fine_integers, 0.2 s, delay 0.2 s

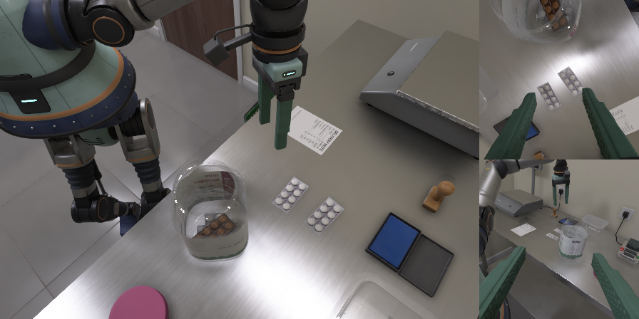R 258 -63 415, 17 95 -28, 99 -16 5, 80. L 373 538 268, 15 -1 -99, -95 -27 -14, 55. Camera 694 478 665, -56 0 -83, 7 100 -4
25769,-6257,41487,-15376,-13520,-12081,8000,37318,53836,26792,-24335,18440,-1926,5492

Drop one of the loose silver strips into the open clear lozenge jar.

25776,-6261,41487,-15387,-13519,-12087,8000,35181,58675,21484,-26685,15795,-3851,5792
